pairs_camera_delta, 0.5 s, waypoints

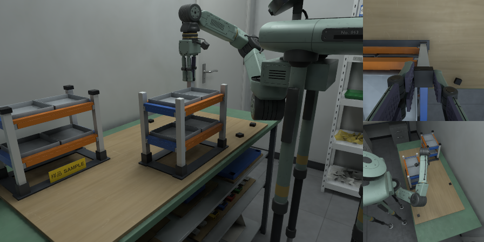R 37 -186 1095, 2 95 31, 60 -26 76, 26. Base. Camera 461, -1 -95 -31

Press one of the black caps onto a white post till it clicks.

position x=+0 y=+17 z=+6 grip=-9 | base forward=+0 left=+0 turn_left=+0.0
